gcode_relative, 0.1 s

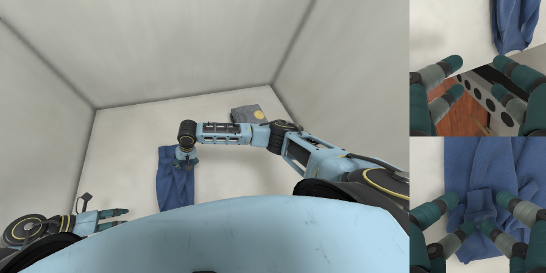R 343 38 868, -11 19 -98, 2 98 19, 38, tips 18 -27 131, 19 27 131, -19 10 131, -19 -9 131. L 165 291 900, 0 -62 -79, 1 -79 62, 30, tips 19 23 131, 19 -23 131, -19 -24 131, -19 24 131. Base. Camera 117 -11 1480, 49 -10 -87, -19 -98 0

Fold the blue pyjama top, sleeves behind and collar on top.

T1 G91 G1 X-5.9 Y-5.0 Z2.8 A1.5 B-0.4 C-0.3 S38.1
T2 G91 G1 X0.0 Y0.0 Z0.0 A0.0 B0.0 C0.0 S30.2
